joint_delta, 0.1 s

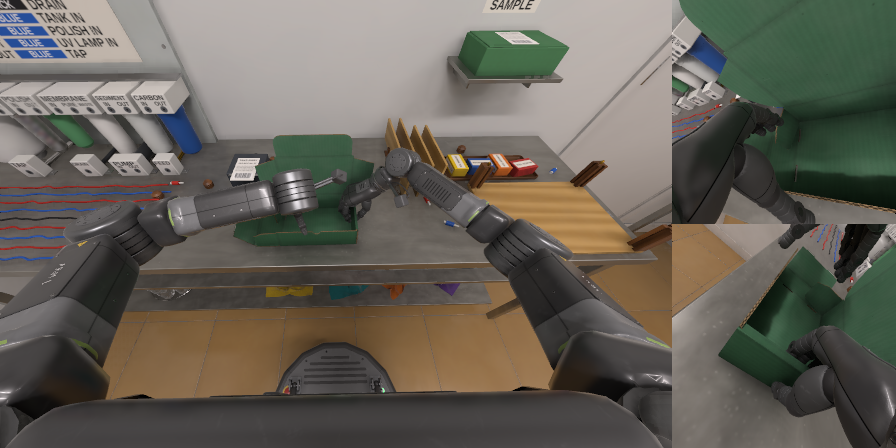R joints 59 25 -61 72 90 -70 -58, 514 -64 27, 0 3 -100, -2 100 3, 6, tips 16 38 122, 23 59 125, 5 60 125, -13 60 120, -26 60 109. L joints 69 28 -79 112 31 -109 102, 471 107 104, 5 3 -100, -87 -50 -6, 96, tips 15 20 119, 21 -104 125, 4 -105 125, -12 -105 121, -28 -104 102. Torso joints 292. Base. Head -1 51. Camera 87 -2 574, 59 -1 -81, -2 -100 0

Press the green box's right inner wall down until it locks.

R497500501498501503497494t503529486i497482493m500491496r500496498l499499500 L513523498521499543446497t500492504i500510501m500511500r500511500l501507504 B500500500
